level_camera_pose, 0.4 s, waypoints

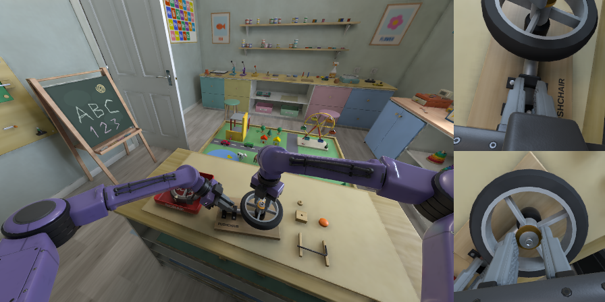R 130 484 331, 0 100 0, 74 0 -67, 31. L 11 534 350, 72 68 -11, -15 0 -99, 15. Base. Camera 601, 0 60 80, 100 0 0
R533621333500600500574500433031 L503633337572568489485500401015 B500500500

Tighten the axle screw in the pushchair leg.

R533621333500600500597500522031 L503636337571570489484500401014
